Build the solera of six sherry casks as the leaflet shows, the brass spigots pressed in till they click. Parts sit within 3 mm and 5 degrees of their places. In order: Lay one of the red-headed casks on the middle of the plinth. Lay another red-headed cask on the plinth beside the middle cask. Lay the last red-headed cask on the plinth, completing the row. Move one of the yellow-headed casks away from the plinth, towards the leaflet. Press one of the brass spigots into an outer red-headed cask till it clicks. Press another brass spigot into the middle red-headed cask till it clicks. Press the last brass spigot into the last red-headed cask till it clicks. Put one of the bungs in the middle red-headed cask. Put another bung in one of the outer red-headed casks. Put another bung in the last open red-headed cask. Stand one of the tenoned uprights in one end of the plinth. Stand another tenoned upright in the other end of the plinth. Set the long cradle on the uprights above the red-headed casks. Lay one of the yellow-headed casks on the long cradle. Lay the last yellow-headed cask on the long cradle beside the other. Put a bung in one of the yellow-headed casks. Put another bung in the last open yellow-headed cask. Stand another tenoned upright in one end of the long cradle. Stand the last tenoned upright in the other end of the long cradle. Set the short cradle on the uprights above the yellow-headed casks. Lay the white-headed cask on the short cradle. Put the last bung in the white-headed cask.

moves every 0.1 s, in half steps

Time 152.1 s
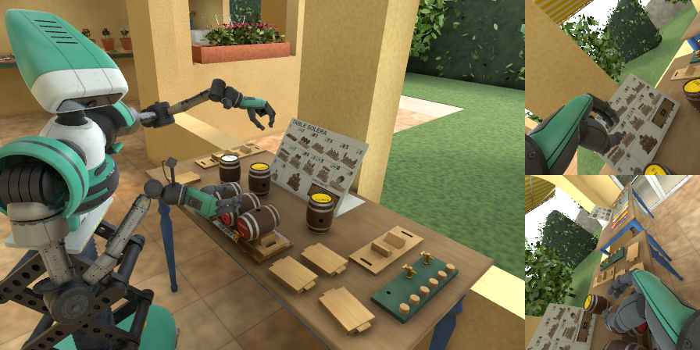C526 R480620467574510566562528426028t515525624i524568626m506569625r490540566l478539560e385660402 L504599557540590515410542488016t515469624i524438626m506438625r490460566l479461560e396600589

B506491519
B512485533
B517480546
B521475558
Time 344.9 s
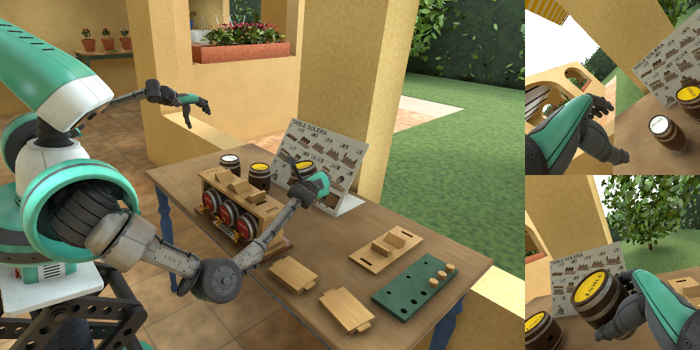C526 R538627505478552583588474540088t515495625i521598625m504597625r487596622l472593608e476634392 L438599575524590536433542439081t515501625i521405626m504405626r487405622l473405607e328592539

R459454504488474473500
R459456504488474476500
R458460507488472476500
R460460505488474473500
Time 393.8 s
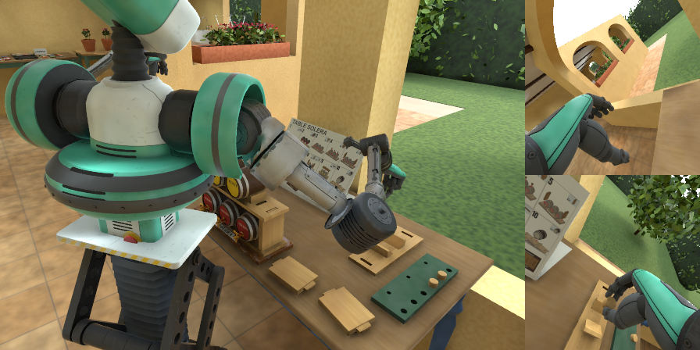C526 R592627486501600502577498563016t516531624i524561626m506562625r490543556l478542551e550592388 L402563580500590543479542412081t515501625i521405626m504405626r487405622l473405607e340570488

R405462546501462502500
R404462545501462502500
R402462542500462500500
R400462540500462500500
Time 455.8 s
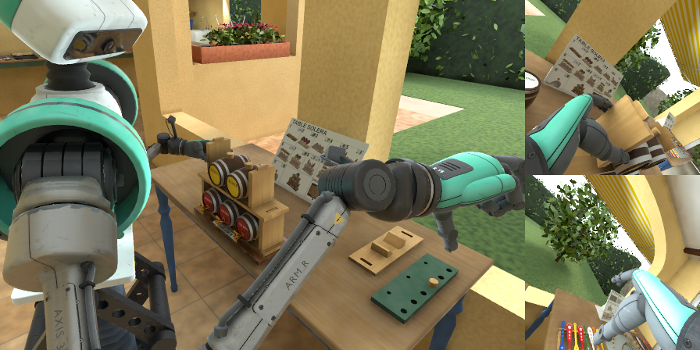C526 R572557345566573517569432525096t515490624i524603625m506605626r490541566l478539559e467581284 L461618527566513426426499433085t514502625i523402626m506403625r490457556l478458551e384618468

hold
hold
L500500500
L500504500
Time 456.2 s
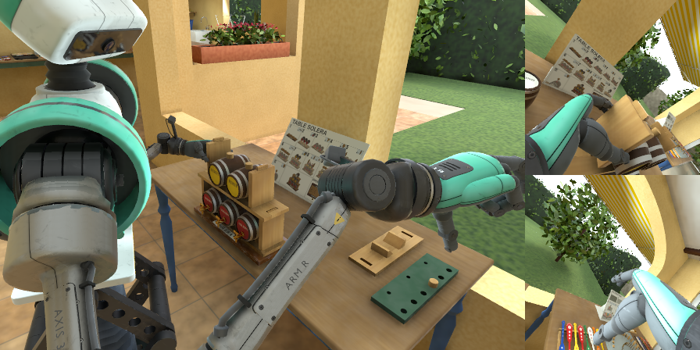C526 R573557345566573517569432525096t515490624i524603625m506605626r490541566l478539559e467581284 L461618527566513426426499433085t514502625i523402626m505403626r490457556l478458551e384618468

L501508502
L501510502
L500512500502500499500
L500512500
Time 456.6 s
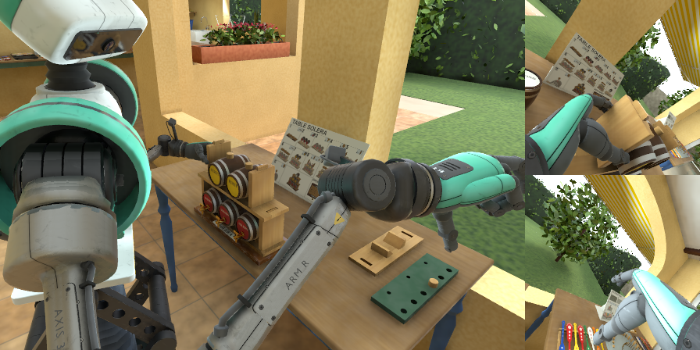C526 R573557345566573517569432525096t515490624i524603625m506605626r490541566l478539559e467581284 L461620527566513426426500433085t514502625i523402626m505403626r490457556l478458551e385618468

L500512500
L500510500
L500510500
L500506500
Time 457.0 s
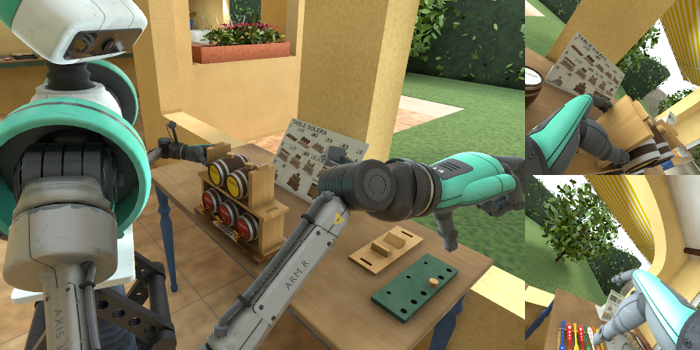C526 R572557345566573517569432525096t515490624i524603625m506605626r490541566l478539559e467581284 L461622527566513426426500433085t515502625i523402626m505403626r490457556l478458551e385618468

L500504500
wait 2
Lt500477501i500511502m500513500
Lt500492501i500504501m500504500
Lt500501500i500499500m500499500
L500500500t500501500
L500498500500500500500t500501500i499499500m499498500
Lt499501500i499499500m500498500
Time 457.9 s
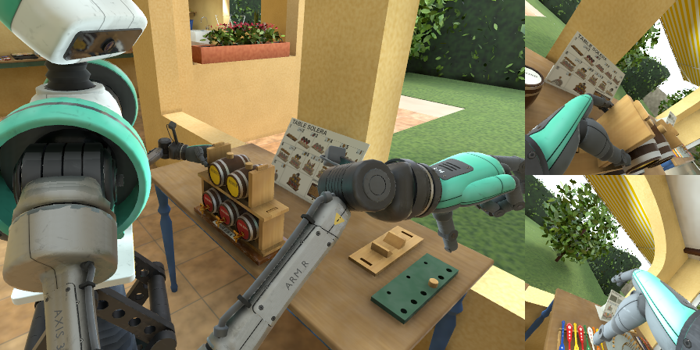C526 R572557345566573517569432525096t515490624i524603625m506605626r490541566l478539559e467581284 L461623527566513426426500433091t516506625i524399626m506401626r490457556l478458551e385619468

Lt500504499i500497499m500493500r500501501l500501501
Lt500506499i500496499r500500503
L498498501i500496499r500501505l501502505
L497496505i500496498r500503505l501501504
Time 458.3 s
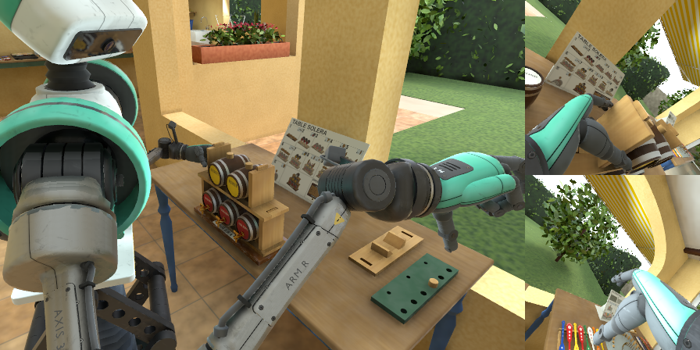C526 R573557345566573517569432525096t515490624i524603625m506605626r490541566l478539559e467581284 L461622528566513426426500433096t516511623i524395625m506394626r490458560l478460554e385618468

L492494509r500502506l501502504
L488490513r500500503l501501505
L483486520r500499503
L481486521r500500502
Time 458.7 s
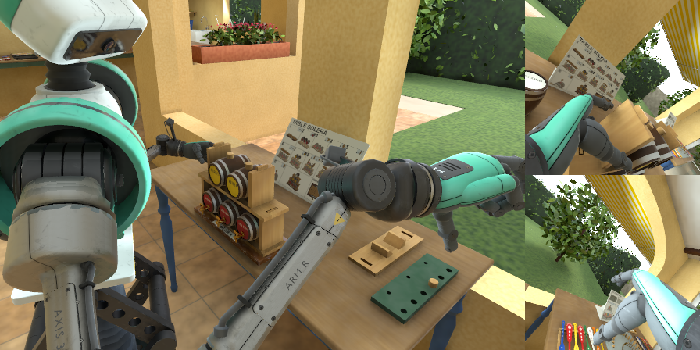C526 R572557345566573517569432525096t515490624i524603625m506605626r490541566l478539559e467581284 L458620531566513426426500433096t516512623i523398626m506394626r490459564l479461559e385618470

L483488517
L488490513r500501501
L494494508
hold
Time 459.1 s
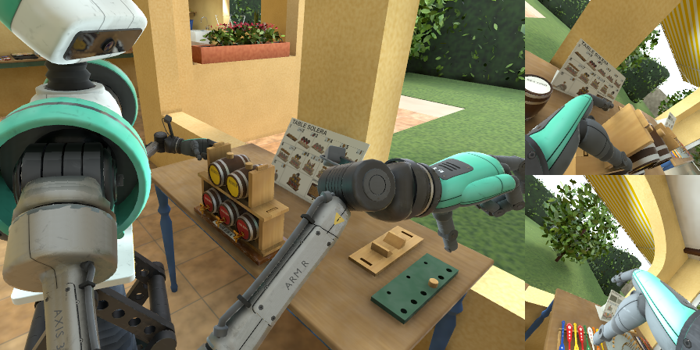C526 R572557345566573517569432525096t515490624i524603625m506605626r490541566l478539559e467581284 L456619533566513426426500433096t516512623i523398626m506394626r490460566l479461559e384617473

hold
Ri500501500
Rt500496499i499505498m500501499r500500501
Rt499488494i499514493m500508495r499501515l501498506
Rt498480489i498520488m499518489r497524542l499506530
Rt500479485i498521486m498520487r496565545l495540545
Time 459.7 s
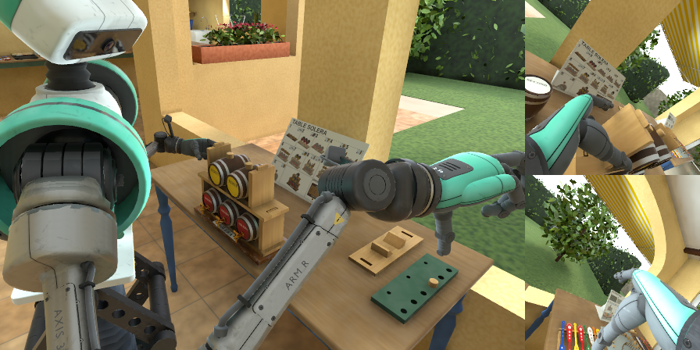C526 R572557345566573517569432525096t514475616i522618618m506616618r489549596l480539578e467581284 L456619533566513426426500433096t516512623i523398626m506394626r490460566l479461559e384617473

Rt502484488i498515487r498582526l488578525
Rt501492492m499510492r500563501l492576498
Rt499497497i500504496l494549479
Rr501514492l501514488
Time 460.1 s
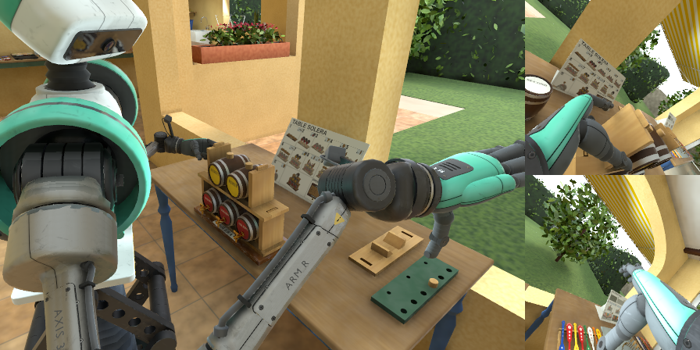C526 R572557345566573517569432525096t515464607i521629608m504629609r487624609l468621588e467581284 L456619533566513426426500433096t516512623i523398626m506394626r490460566l479461559e384617473

Rt500500499l501506493
Rl501503496 B505501505
Rl500503497 B512502514
B521504524
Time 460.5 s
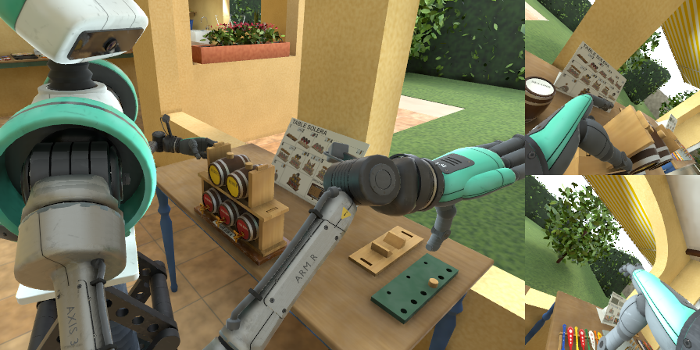C526 R575557350566572519568431526096t515464606i521630607m504630608r488631605l469625583e471581286 L455618535568513428427500431096t516512623i523398626m506394626r490460566l479461559e384617473

B529507532
B536509539
Rl500500499 B540509544
L500502503 B543509548
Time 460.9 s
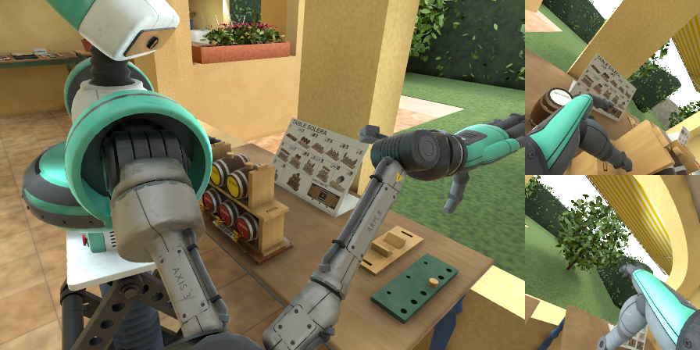C526 R593557379563573526564432534096t515464606i521630607m504630608r488631605l469624585e494581301 L452619549576513436436500423096t516512623i523398626m506394626r490460566l479461559e388617477

B543510548
B541510546
B537509542
B532507536
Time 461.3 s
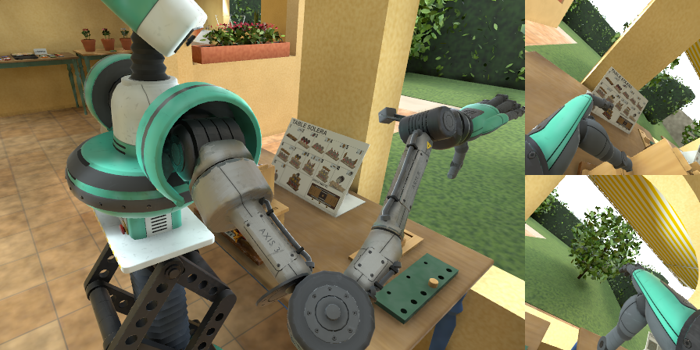C526 R608557412559573534560432542096t515464606i521630607m504630608r488631605l470623586e520581322 L445619562584513447446500416096t516512623i523398626m506394626r490460566l479461559e391617483

B525505528
B517503518
B507502508
L496496495
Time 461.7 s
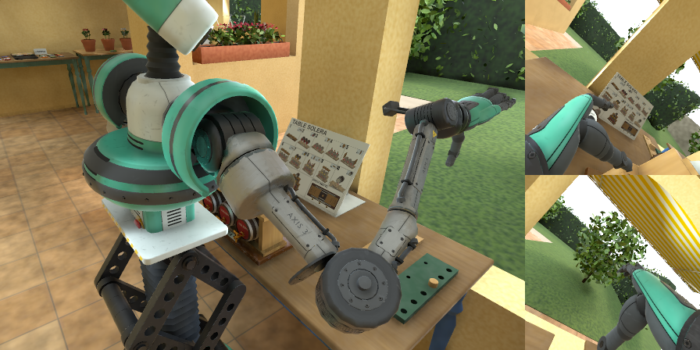C526 R612558424558573536558432545096t515464606i521630607m504630608r488631605l470623586e530581332 L443619566586513450450500413096t516512623i523398626m506394626r490460566l479461559e393617486

hold
hold
hold
hold
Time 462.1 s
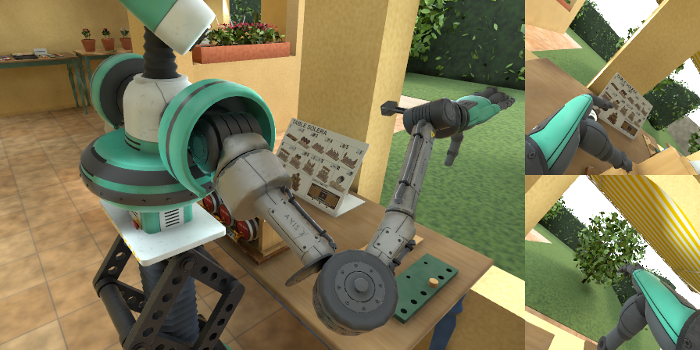C526 R611557423558573537558432545096t515464606i521630607m504630608r488631605l470623586e530581332 L442619566586513450450500413096t516512623i523398626m506394626r490460566l479461559e392617486

R502510509503504503500t500505506i500493506m500495505r500494505l502494506
R499522514502510506500t500511510i500487510m500489510r500488509l502489511
R495542525505518512500t500511509i500486510m500488510r500488510l502488511
R494560534507524515500t500509506i500486509m500487509r500488509l500488509
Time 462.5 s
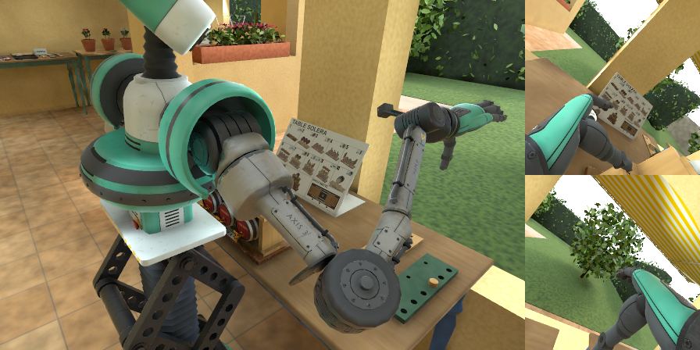C526 R611563427557575534565434537096t515474615i521617617m504619618r488620614l472611597e531583334 L442619566586513450450500413096t516512623i523398626m506394626r490460566l479461559e392617486

R493572538509530516500t500506504i500488508m500487508r500489508l500490507
R488576539507532518500t500504502i500489506m500487506r500487507l500491506
R487576540507532518500t500504502i500488504m500488504r500487504l500492505
R487578540507532518500t500505502i500488502m500488501r500487502l500493504
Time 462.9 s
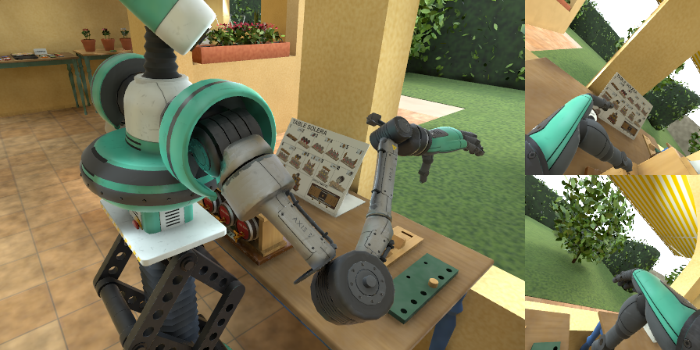C526 R609579435553580526580442517096t515480619i521602625m504604625r488604622l472599605e534591344 L443619566586513450450500413096t516512623i523398626m506394626r490460566l479461559e392617486

R486578539507532518500t500508504m500494500r500494500l500497502
R486578539507532518500t500508504i500495500m500494500r500495500l500498501
R487578540507534518500t500509504m500496500r500496500
R488578539508534519500t500509502r500497500
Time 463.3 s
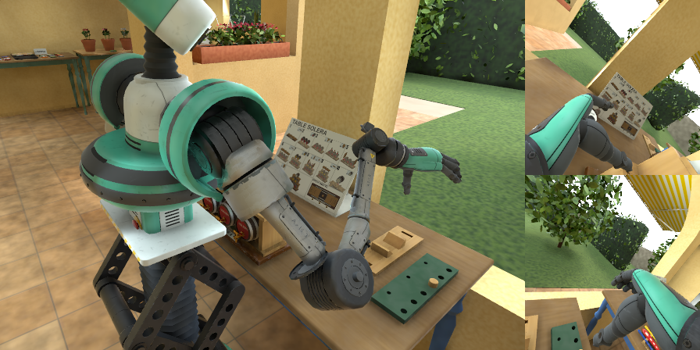C526 R606596443548586519588453493091t515490623i521595625m504596625r488597622l472597606e533602360 L442619566586513450450500413096t516512623i523398626m506394626r490460566l479461559e392617486

R488578539508532519500t500509501
R487576537507532518500t500507500e487526571
R487576537507532518500t500504500e486520570
R487576537507532518500e484518571
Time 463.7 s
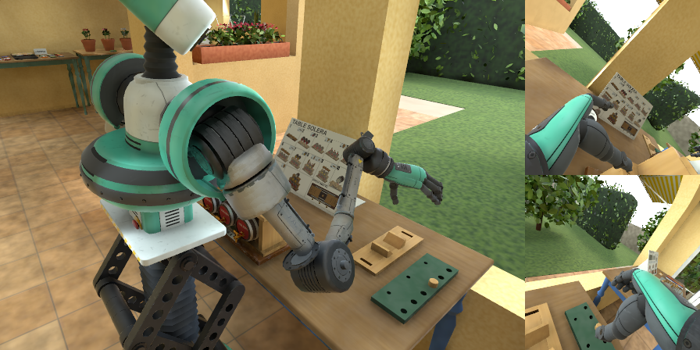C526 R603612450540591515589466470082t515498624i521595625m504595625r488596622l472596606e530608375 L442619566586513450450500413096t516512623i523398626m506394626r490460566l479461559e392617486

R488578539508532519500e483514572
R488578539508532519500
R487576537507532518500
R489578536507532518500
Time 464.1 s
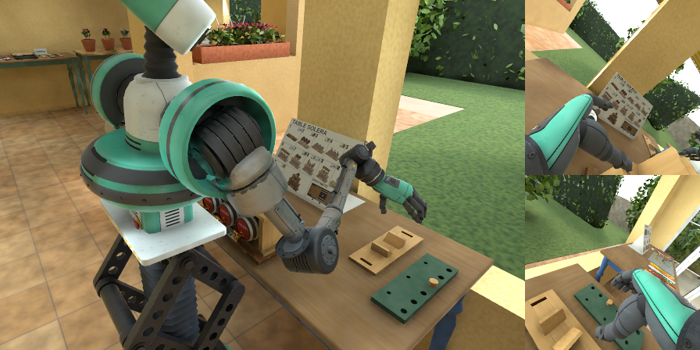C526 R601629458530595512583480448081t515499624i521595625m504595625r488596622l472596606e526611390 L442619566586513450450500413096t516512623i523398626m506394626r490460566l479461559e392617486

R489578536508532519500
R489576536508532519500
R489576536507532518500
R489574533507530515500
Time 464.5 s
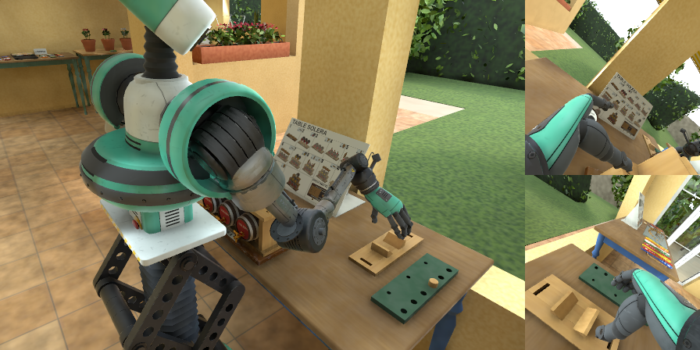C526 R598646466520597512571494429081t515499624i521595625m504595625r488596622l472596606e523609405 L442619566586513450450500413096t516512623i523398626m506394626r490460566l479461559e392617486

R491568526506524513500
R493562519505518509500
R495548510502510506500
R498532504
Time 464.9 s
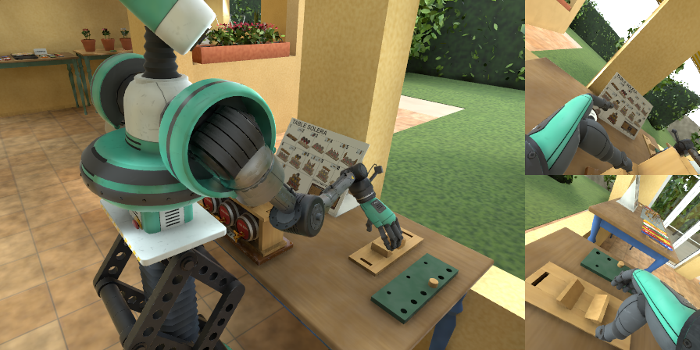C526 R597657470515598513563500422081t515499624i521595625m504595625r488596622l472596606e522604414 L442619566586513450450500413096t516512623i523398626m506394626r490460566l479461559e392617486

R500518500
hold
R502502499
hold
hold
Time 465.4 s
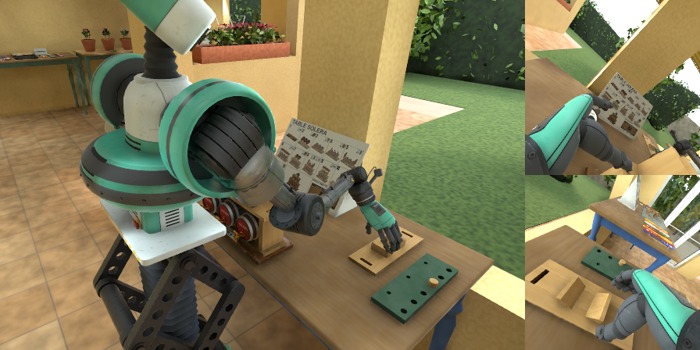C526 R597659470515598513563500422081t515499624i521595625m504595625r488596622l472596606e522604415 L442619566586513450450500413096t516512623i523398626m506394626r490460566l479461559e392617486

hold
R500504500
R503510500502500499500
R504520502
R507526502
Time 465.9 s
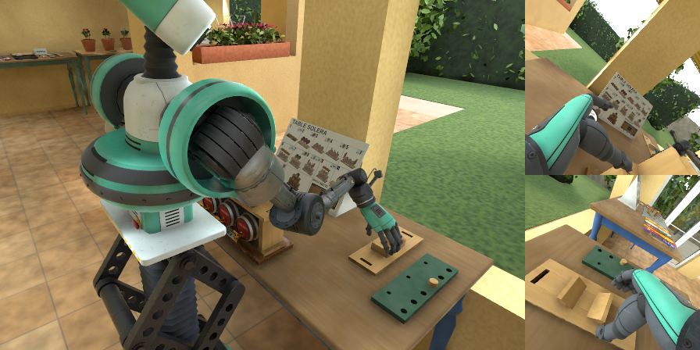C526 R597661470516598513563501422081t515499624i521595625m504595625r488596622l472596606e522604415 L442619566586513450450500413096t516512623i523398626m506394626r490460566l479461559e392617486

R504530502
R504530502
R501524502
R501516502
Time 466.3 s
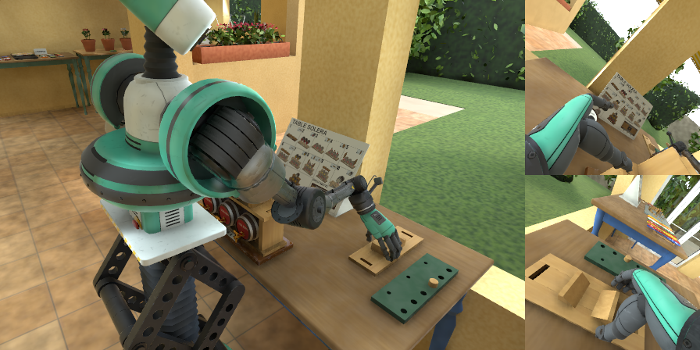C526 R598667471516598513563501422081t515499624i521595625m504595625r488596622l472596606e523601418 L442619566586513450450500413096t516512623i523398626m506394626r490460566l479461559e392617486

R500510500
R500506500e509496498
hold
R502500499
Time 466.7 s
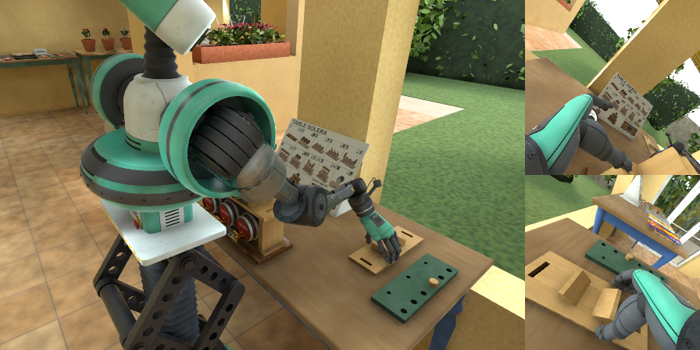C526 R598669471516598513563500422081t515499624i521595625m504595625r488596622l472596606e524600418 L442619566586513450450500413096t516512623i523398626m506394626r490460566l479461559e392617486

hold
Rt500505500i500496500m500497500r500497500l501498501
Rt500510500i500490500m500491500r500492500l501493503
Rt500514500i500486500m500487500r500488500l501489503
Rt500513500i500487500m500488500r500488500l500489502
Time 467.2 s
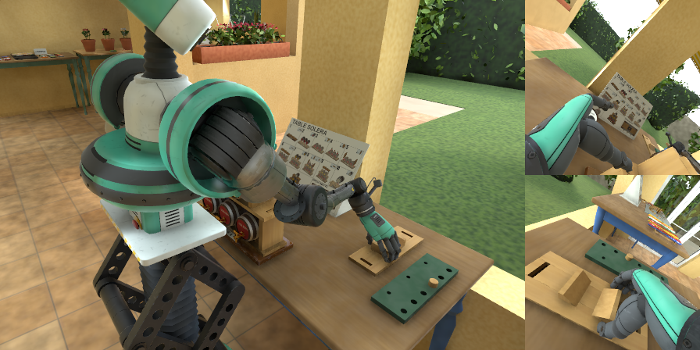C526 R598669471516598513563501422064t515507624i521586625m504587625r488589622l473590609e524600418 L442619566586513450450500413096t516512623i523398626m506394626r490460566l479461559e392617486

Rt500511500i500494500m500489500r500488500l500489500
Rt500499500i500500501m500495500r500495500l500497500
Rt501515499i500492500m500497500r500496500l500497500
Rt502532494i499483498m500494499
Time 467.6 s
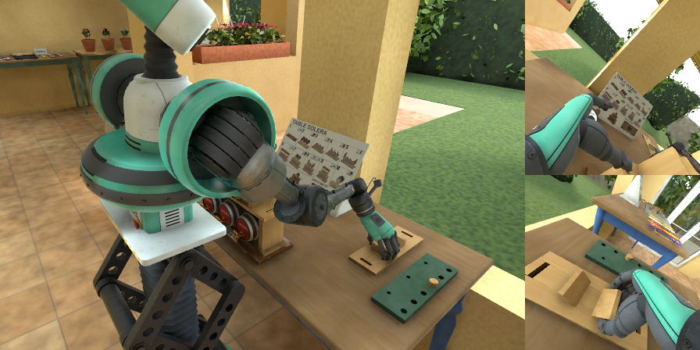C526 R599669471516598513563501422057t515510624i521582626m504582625r488579622l473581610e524600418 L442619566586513450450500414096t516512623i523398626m506394626r490460566l479461559e392617486

Rt504545487i499476495m500489498
hold
Rt504544486i500473494m500485497r500497500l500497500
Rt504543487
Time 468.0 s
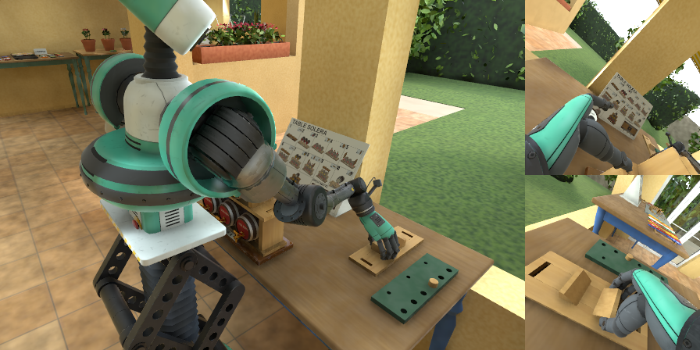C526 R598669471516598513563500422053t515514624i521582626m504583625r488576622l473578610e524600418 L442619566586513450450500413096t516512623i523398626m506394626r490460566l479461559e392617486

Rt503541488i499473495m500485497
Rt502536491i499478496m500487498
R500498500502500499500t502532493i499480497m500488498
R499492498503500497500t502529494i500481497m500489498
R499482498505500493500t502527494
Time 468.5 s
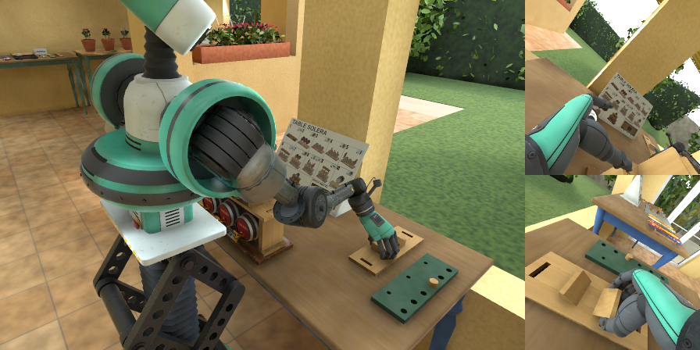C526 R598669471516598514563501422054t515513624i521582626m504583625r488575622l473577610e524602417 L443619566586513450450500414096t516512623i523398626m506394626r490460566l479461559e392617486

R499472498506500492500i500482497m500490498
R499464498
R499458498503500497500t502530494i499480497m500489498
R500462500t503532493i499479497
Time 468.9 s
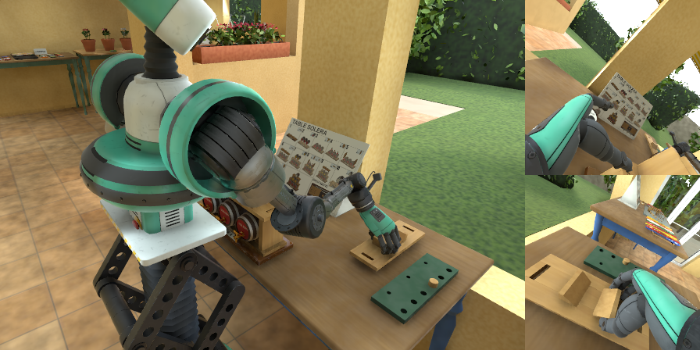C526 R598662470520596517563501422054t515513624i521582626m504582625r488575622l473577610e523605413 L442619566586513450450500414096t516512623i523398626m506394626r490460566l479461559e392617486

R500472500t503533492m500488498
R500482500
R498488501i500479496
hold
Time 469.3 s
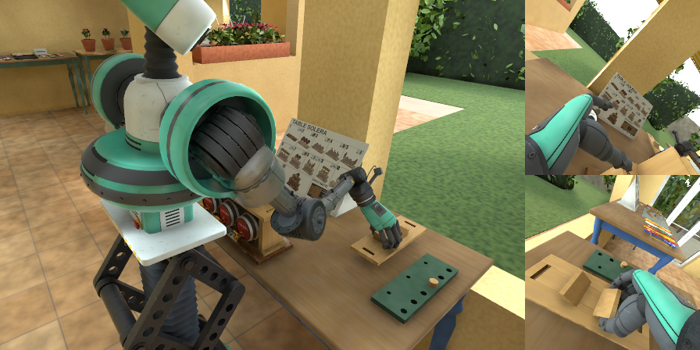C526 R598658470520596517563501422054t515513624i521582626m504582625r488575621l473577610e523605412 L443619566586513450450500414096t516512623i523398626m506394626r490460566l479461559e392617486

R500498500502500499500
R500498500
hold
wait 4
R498498501
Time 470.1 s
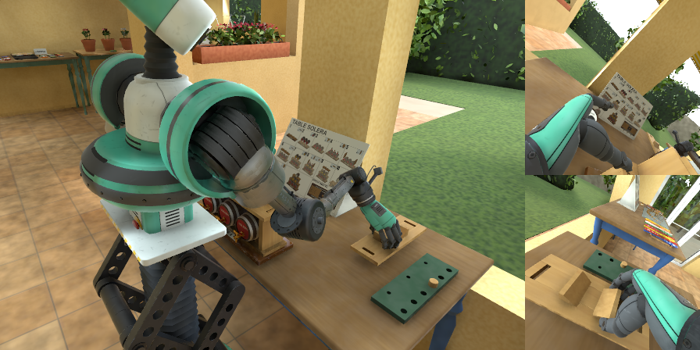C526 R598658470520596518563501422054t515513624i521582626m504582625r488575621l473577610e522606412 L443619566586513450450500413096t516512623i523398626m506394626r490460566l479461559e392617486

hold
Rt502532493
R500496500
hold
R499496498
R492488494
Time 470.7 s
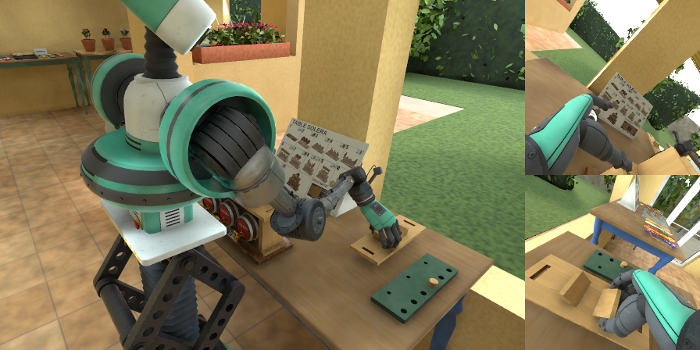C526 R598658470520596518563501422054t515513624i521582626m504582625r488575621l473577610e522606412 L443619566586513450450500413096t516512623i523398626m506394626r490460566l479461559e392617486

R484476487t503531493i500480497m501489498
R471460478
R459446467502500499500
R451436461
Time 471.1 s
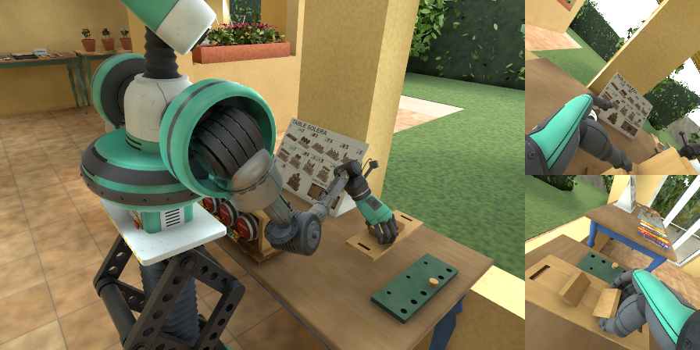C526 R591649465521596518563501422054t515513624i521582626m505582625r488575621l473577610e519610405 L443619566586513450450500414096t516512623i523398626m506394626r490460566l479461559e392617486

R447430459
R449432459e487518456
R453438464e492514462
R465454472502500499500
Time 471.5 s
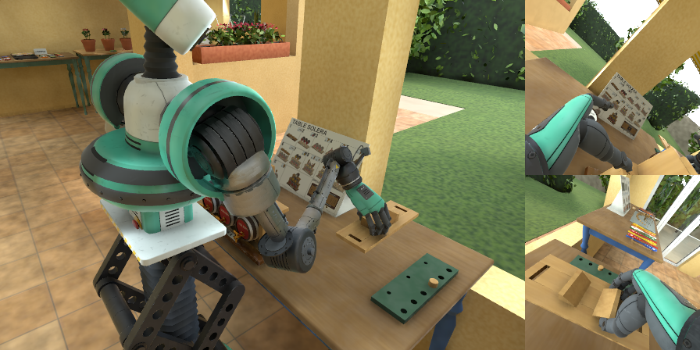C526 R581636457521596519563501422054t515513624i522582626m505582625r488575621l473577610e516615397 L442619566586513450450500414096t516512623i523398626m506394626r490460566l479461559e392616486

R476470481
R489482491
hold
R500498500
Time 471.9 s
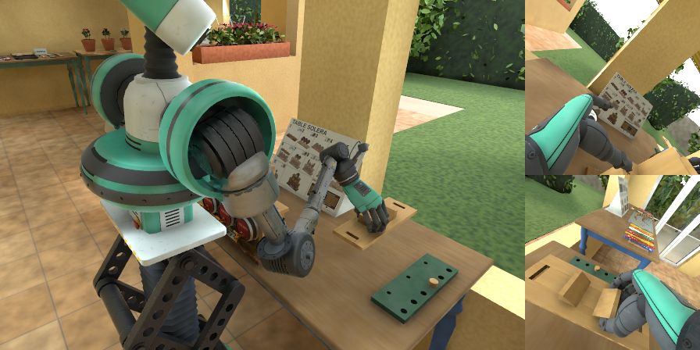C526 R579633455521596519563502422054t515513624i522582626m505582625r488575621l473577610e515616394 L442619566586513450450500414096t516512623i523398626m506394626r490460566l479461559e392617486

hold
hold
R500494506499498498500
R498482520500494497500e513492510
R495466541503488497500e524484519
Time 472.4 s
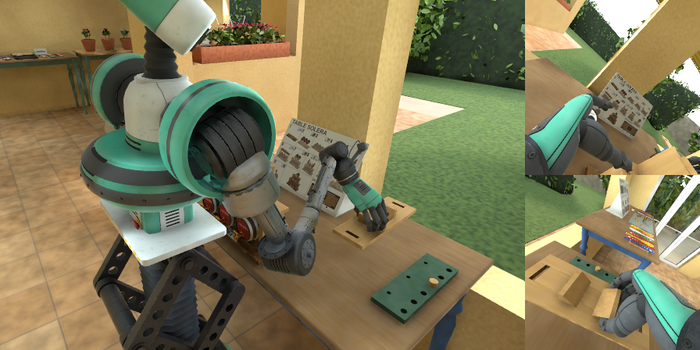C526 R579632457522596519564501423054t515513624i522582626m505582625r488575621l473577610e516615395 L442619566586513450450500413096t516512623i523398626m506394626r490460566l479461559e392617486

R492448565505482496500e533476530
R483432585505476496500e539466540
R470410607508466494500e541456554
R445374639511452491500t504531493i499480497r499501501e530446579
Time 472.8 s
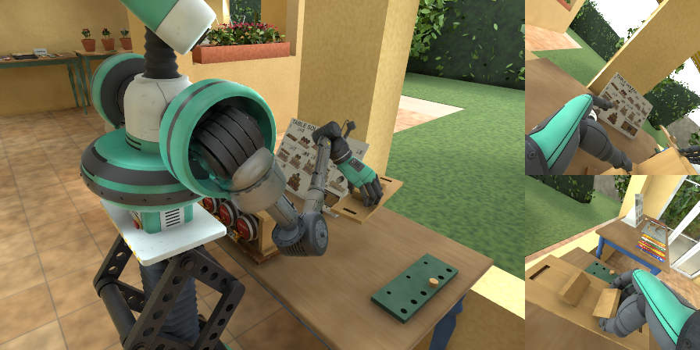C526 R576618474521594526576501435054t515513624i522582626m505582625r488575621l473577610e524608404 L443619566586513450450500413096t516512623i523398626m506394626r490460566l479461559e392616486

R420354650513442491500e530436585
R415372622512446492500e549426558
R424408580510458494500e568420524
R412412569513454497500e562416518
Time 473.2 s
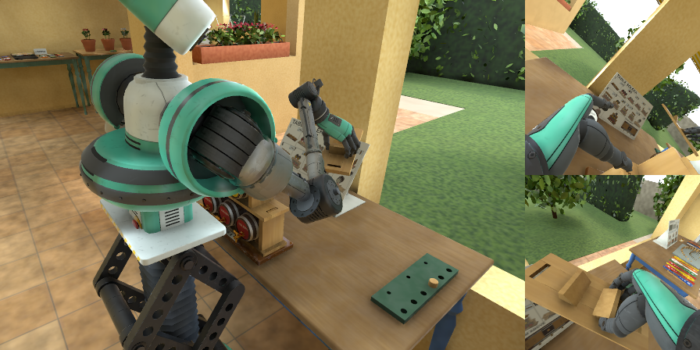C526 R559593501515591538594499467054t516513624i521582626m505582625r488574622l473577610e533593416 L442619566586513450450500413096t516512623i523398626m506394626r490460566l479461559e392617486

R382404571514444498500e548412525
R358408565517438499500e538412523
R354430545518440500500e536420509
R366456522517446501500e536428496
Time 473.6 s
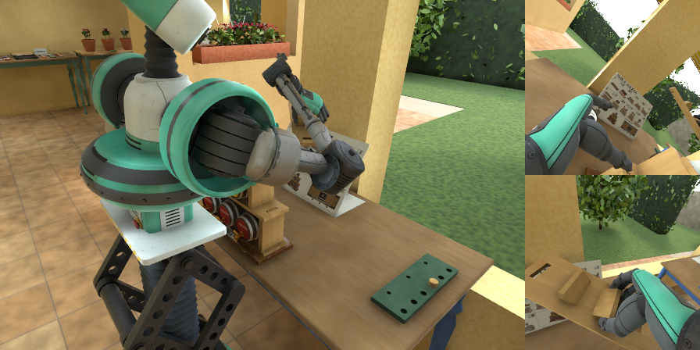C526 R531576514499586551600497507054t516513624i521582626m505582625r487574622l473577610e542576421 L442619566586513450450500413096t516512623i523398626m506394626r490460566l479461559e392616486

R388480501514456504500e534440487
R418494491512468505500e527454482
R451500489510480505500e519472482
R478500493e511486488
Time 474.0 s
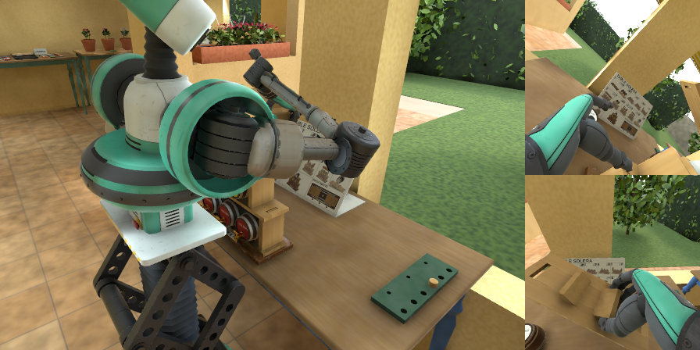C526 R513574514485582555595497530054t516513624i521582626m505582625r487574622l473577610e547566418 L443619566586513450450500414096t516512623i523398626m506394626r490460566l479461559e392617486

Re505496493
R499500498
R500498500501498502500
hold
